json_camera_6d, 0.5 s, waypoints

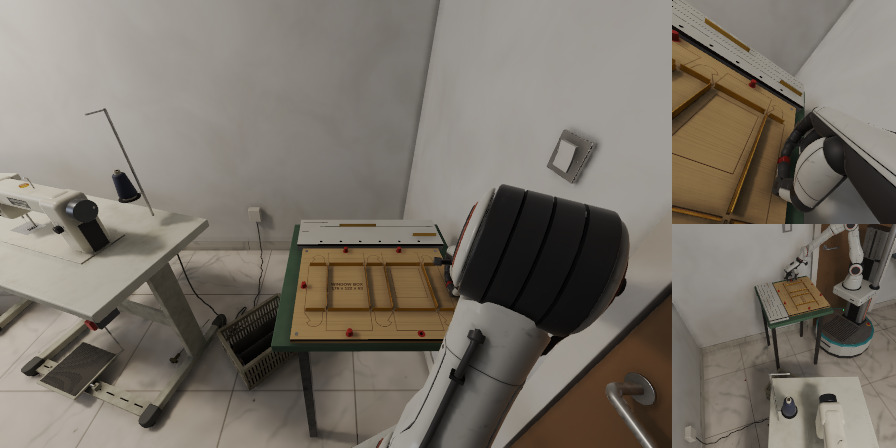R 347 191 858, 0 81 59, 17 -58 80, 0, tips 23 51 153, 27 80 155, 9 64 89, -14 61 80, -31 59 72. Base. Head -23 36. Camera 1473, 0 -81 -59
{"arm": {"position": [0.347, 0.191, 0.858], "rotation": [-0.985, -0.102, 0.136, 0.170, -0.582, 0.795], "gripper": 0.000, "thumb": [0.023, 0.051, 0.153], "index": [0.027, 0.080, 0.155], "middle": [0.009, 0.064, 0.089], "ring": [-0.014, 0.061, 0.080], "little": [-0.031, 0.059, 0.072]}, "base": [0.000, 0.000, 0.000], "head": [-0.400, 0.627]}

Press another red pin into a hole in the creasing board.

{"arm": {"position": [0.346, 0.186, 0.855], "rotation": [-0.986, -0.100, 0.137, 0.169, -0.579, 0.798], "gripper": 0.002, "thumb": [0.024, 0.049, 0.153], "index": [0.027, 0.082, 0.155], "middle": [0.009, 0.064, 0.089], "ring": [-0.014, 0.061, 0.080], "little": [-0.031, 0.059, 0.073]}, "base": [0.000, 0.000, 0.000], "head": [-0.400, 0.627]}
